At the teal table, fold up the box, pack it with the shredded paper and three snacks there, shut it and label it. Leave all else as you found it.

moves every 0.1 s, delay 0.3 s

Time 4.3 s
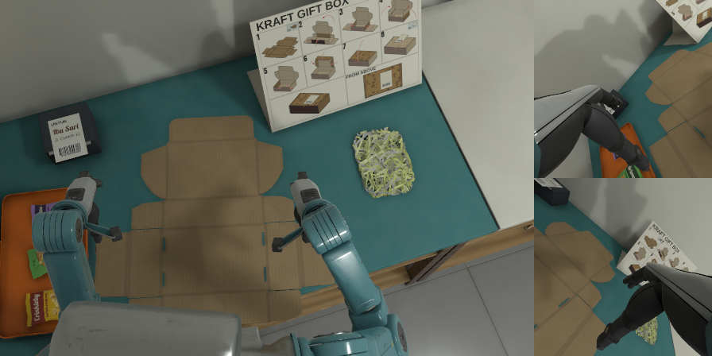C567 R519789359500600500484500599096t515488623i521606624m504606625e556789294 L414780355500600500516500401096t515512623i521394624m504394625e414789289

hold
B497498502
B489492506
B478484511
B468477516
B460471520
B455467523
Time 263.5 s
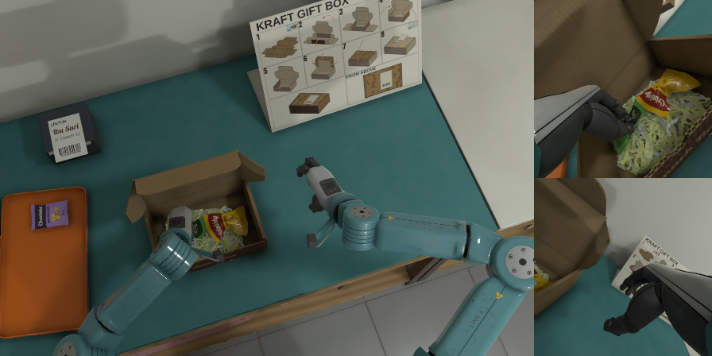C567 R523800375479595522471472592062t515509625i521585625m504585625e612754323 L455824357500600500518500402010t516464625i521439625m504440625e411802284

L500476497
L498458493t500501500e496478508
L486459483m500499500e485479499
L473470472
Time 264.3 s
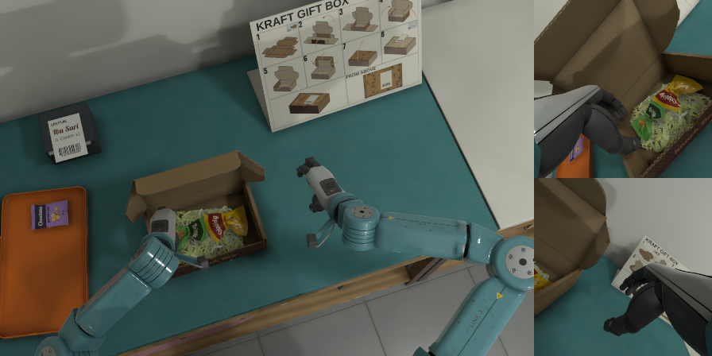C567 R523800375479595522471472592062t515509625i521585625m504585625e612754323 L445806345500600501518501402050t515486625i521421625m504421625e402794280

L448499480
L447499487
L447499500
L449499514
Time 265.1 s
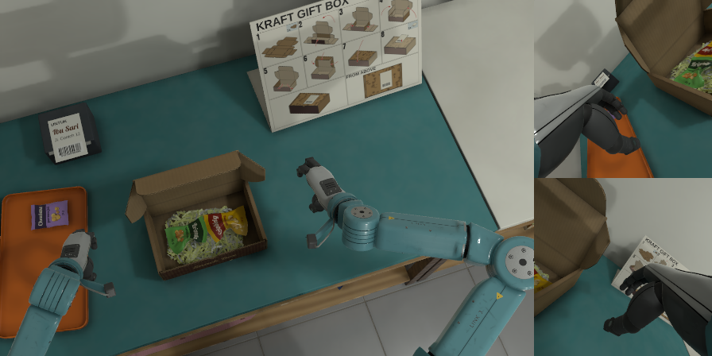C567 R523800375479595522471472592062t515509625i521585625m504585625e612754323 L401804340501600500518500402050t515486625i521421625m504421625e384792256

L460500539
L462505538
L466516535
L471526530
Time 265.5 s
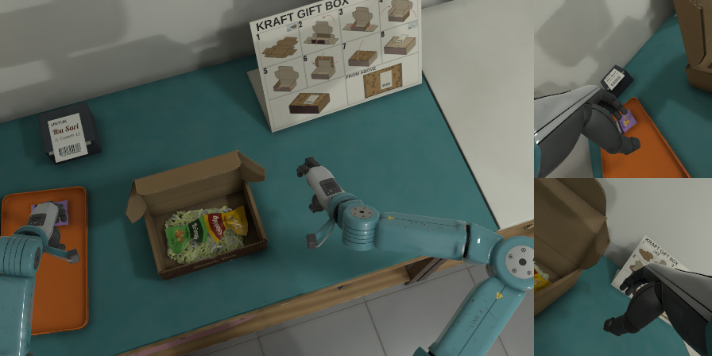C567 R523800375479595522471472592062t515509625i521585625m504585625e612754323 L383804356501600499518499402050t515486625i521421625m504421625e389788266

L483524518
L495517507
hold
L501503500
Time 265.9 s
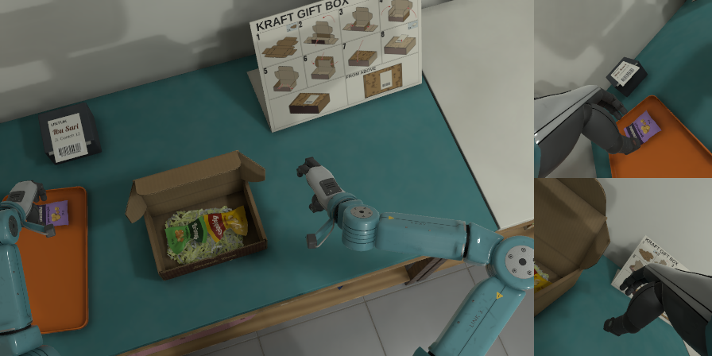C567 R523800376479595522471472592062t515509625i521585625m504585625e612754323 L373813366501600500518499402050t515485625i521421625m504421625e395784276

hold
hold
L500517499
L500533498
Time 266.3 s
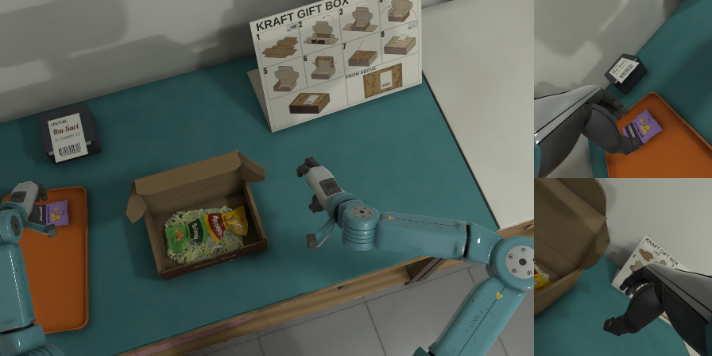C567 R523800375479595522471472592062t515509625i521585625m504585625e612754323 L373814366500600500518500402050t515485625i521421625m504421625e395786276

L499536499e499514493
L500527500
L501515499
L500506499
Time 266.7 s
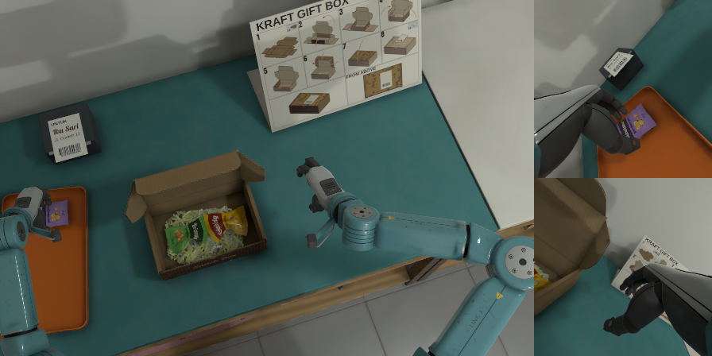C567 R523800376479595522471472592062t515509625i521585625m504585625e612754323 L373825365500600500518500402050t515485625i521421625m504421625e395790274

hold
Li500500501
L500501500
Lt501494500i500505500m500505500
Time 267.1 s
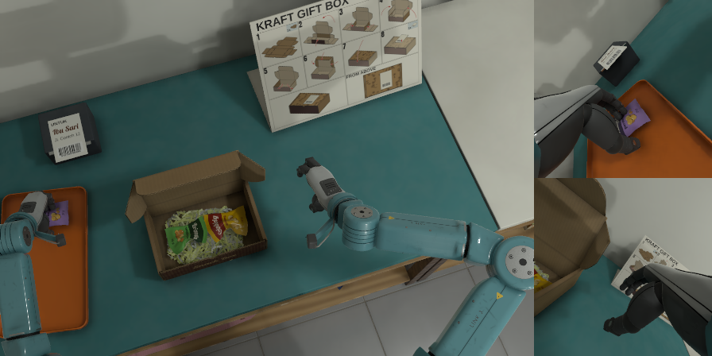C567 R523800375479595522471472592062t515509625i521585625m504585625e612754323 L373828365500600500518500402050t515485625i521421625m504421625e395792273

Lt500492501i502503501m499503501
Lt500492500i502504500m499503501
Lt500492500i502504501m500503501
Lt501491500i501505500m500504501
